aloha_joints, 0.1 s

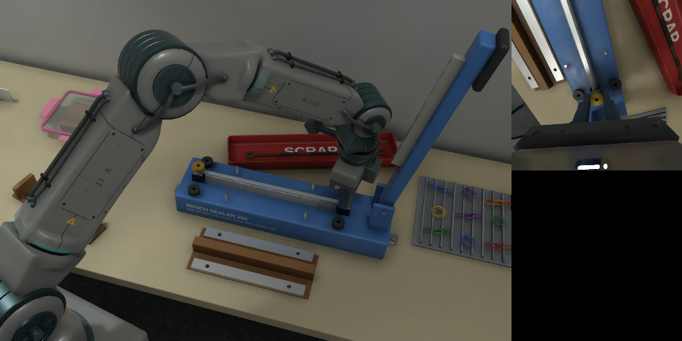R joints 17 44 -25 82 20 58 45, 563 -323 100, 0 -1 -100, 100 -1 0, 23. Torso joints 497. Base. Camera -138 -466 951, 60 29 -75, 46 -89 2
[0.293, 0.773, -0.440, 1.423, 0.348, 1.014, 0.777, 0.21, 0.497, 0.000, 0.000, 0.000]

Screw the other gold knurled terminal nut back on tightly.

[0.228, 0.794, -0.545, 1.428, 0.441, 1.035, 1.189, 0.00, 0.497, 0.000, 0.000, 0.001]
